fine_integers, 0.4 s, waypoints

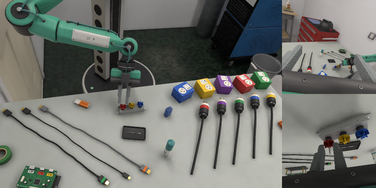R 467 -505 60, 35 -45 -82, 78 63 -1, 18. L 603 71 464, 25 -97 -7, -95 -26 17, 110. Camera 823 -943 745, -36 56 -75, 76 64 11
46674,-50465,5959,11126,23243,-3531,1794,60288,7077,46387,15140,-9776,12334,11000

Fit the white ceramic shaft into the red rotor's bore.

46030,-49547,8375,11102,23251,-3600,1794,60298,7098,46376,15129,-9773,12346,11000
